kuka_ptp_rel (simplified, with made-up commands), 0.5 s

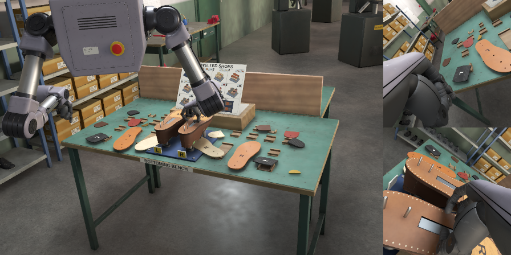R joints -11 23 105 54 -67 -50, 386 -287 127, 1 7 -100, 63 77 7, 15, tips 15 25 109, 23 67 110, 5 44 74, -11 40 66, -27 37 59. L joints -38 14 135 10 -50 0, 306 289 220, 16 1 -99, -97 18 -16, 0, tips 21 -44 80, 20 -45 124, 5 -43 75, -11 -40 66, -27 -38 60. Torso joints 662. Base. Camera -1314 -259 837, 92 -2 -40, -5 -100 -7

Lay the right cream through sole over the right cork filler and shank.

R: PTP_REL {A1 1.34, A2 5.78, A3 2.36, A4 4.21, A5 -1.05, A6 3.88}
R: GRIP(15.2)
L: PTP_REL {A1 -0.02, A2 0.05, A3 0.00, A4 0.00, A5 0.02, A6 0.05}
